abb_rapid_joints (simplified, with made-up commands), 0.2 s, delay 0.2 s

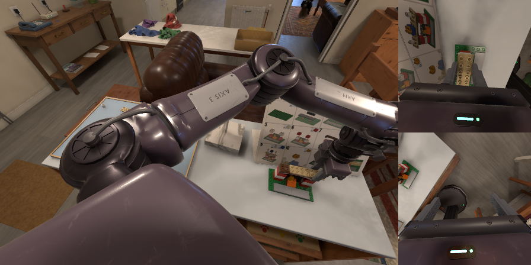R joints -22 141 33 102 -77 42 138, 471 -304 352, 3 -1 -100, -10 -100 1, 110. L joints 97 2 -115 58 -72 19 96, 582 27 99, 0 0 -100, -79 -62 0, 31. Torso joints 769. Base. Head 54 50. Camera 101 60 635, 37 52 -77, 81 -59 0
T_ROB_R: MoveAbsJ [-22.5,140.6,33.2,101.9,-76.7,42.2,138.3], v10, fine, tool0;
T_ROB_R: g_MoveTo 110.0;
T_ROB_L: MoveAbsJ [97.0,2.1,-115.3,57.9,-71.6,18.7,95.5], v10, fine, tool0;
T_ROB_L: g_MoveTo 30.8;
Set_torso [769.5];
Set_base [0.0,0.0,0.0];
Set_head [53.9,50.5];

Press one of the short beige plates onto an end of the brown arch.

T_ROB_R: MoveAbsJ [-22.9,141.0,33.2,101.3,-76.6,42.4,138.1], v20, fine, tool0;
T_ROB_L: MoveAbsJ [95.6,1.4,-116.0,56.4,-70.8,18.6,94.9], v30, fine, tool0;
T_ROB_L: g_MoveTo 0.0;
Set_base [-0.1,0.1,0.0];
Set_head [53.9,50.4];
